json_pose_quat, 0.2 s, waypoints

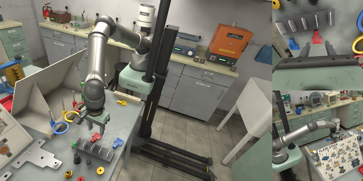R 41 630 50, -1 0 -100, 100 -8 -1, 50. Base. Camera -189 986 591, 18 -79 -58, -94 -32 14
{"arm": {"position": [0.041, 0.630, 0.050], "rotation": [0.001, -0.735, -0.678, 0.002], "gripper": 0.050}, "base": [0.000, 0.000, 0.000]}

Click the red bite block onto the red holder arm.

{"arm": {"position": [0.039, 0.631, 0.048], "rotation": [0.004, -0.737, -0.676, 0.001]}}
